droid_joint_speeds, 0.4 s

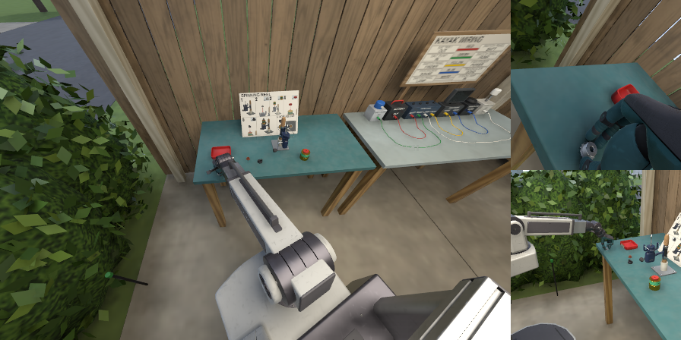R joints 1 76 77 2 -39 -3, 701 12 16, 1 0 -100, 100 2 1, 19, tips 15 30 122, 24 65 123, 6 64 123, -9 31 79, -18 32 70. Torso joints 670. Base. Camera 21 134 826, 56 -31 -77, -48 -88 0

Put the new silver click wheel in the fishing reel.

[0.00, 0.00, 0.001, 0.00, 0.00, 0.00, 0.90, 0.000, 0.007, -0.001, -0.002, -0.007, 0.000, 0.000, -0.008, 0.000, 0.000, 0.001, -0.001, -0.001, 0.000, 0.001, 0.000, 0.000, 0.000, 0.000]
